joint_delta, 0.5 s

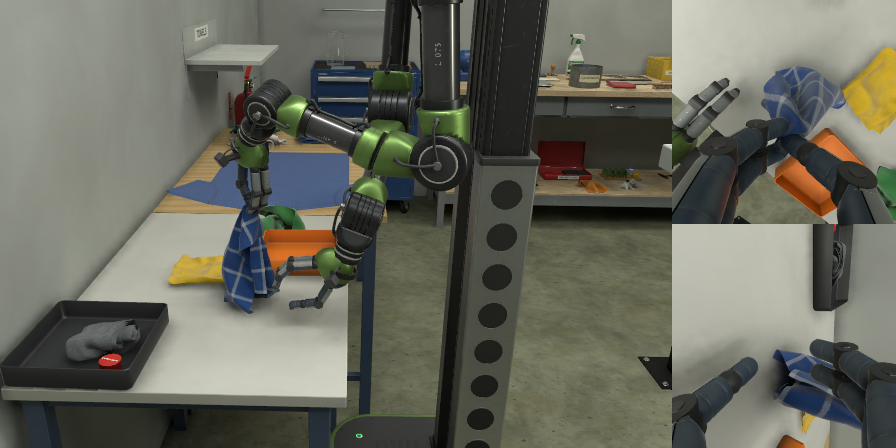R joints -77 6 66 -19 -69 83, 324 154 75, 85 0 -52, 52 1 85, 44, tips 0 -31 145, 12 30 147, -12 30 147. L joints -18 -13 122 20 -74 150, 400 77 241, 0 0 -100, 66 -75 0, 0, tips 0 6 146, 12 -5 148, -12 -3 147. Torso joints 824. Base. Camera 221 1305 686, 0 -93 -37, -100 -1 1

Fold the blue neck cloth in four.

R503529462490449436499t500500500i500500500m500500500 L495486515493504513500t500478487i500520489m500518491 B500500500
